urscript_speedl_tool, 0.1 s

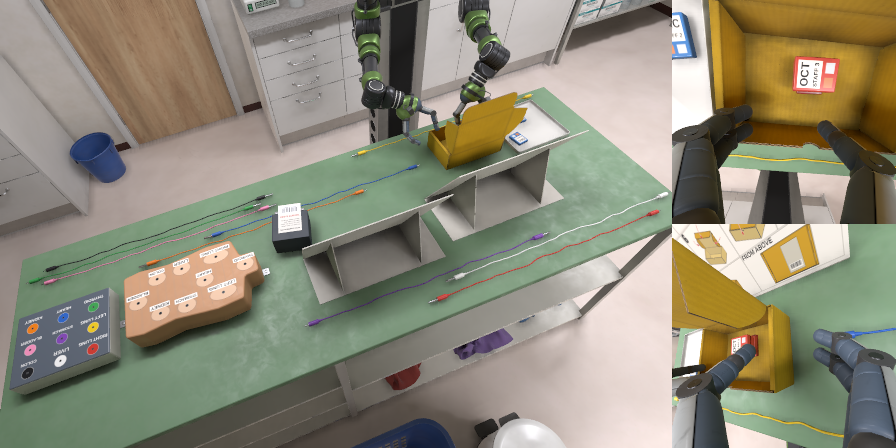R 232 957 1069, 55 71 -44, -84 43 -33, 63, tips 0 -40 146, 12 40 146, -12 40 147. L 408 991 1161, 6 99 -15, -94 1 -35, 72, tips 0 47 146, 12 -42 147, -12 -42 147. Base. Camera 1078, -8 81 59, 100 9 0

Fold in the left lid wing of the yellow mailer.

speedl(in_tool([-0.069, -0.105, -0.013, -0.52, -0.37, -0.12]), a=5) # right
rq_move(121) # right
set_thumb([0.000, 0.000, 0.000]) # right
set_index([0.000, 0.000, 0.000]) # right
set_middle([0.000, 0.000, 0.000]) # right
speedl(in_tool([0.011, -0.152, -0.036, -0.69, 0.56, -0.12]), a=5) # left
rq_move(112) # left
set_thumb([0.000, 0.000, 0.000]) # left
set_index([0.000, 0.000, 0.000]) # left
set_middle([0.000, 0.000, 0.000]) # left
set_base([0.000, 0.000, 0.00])
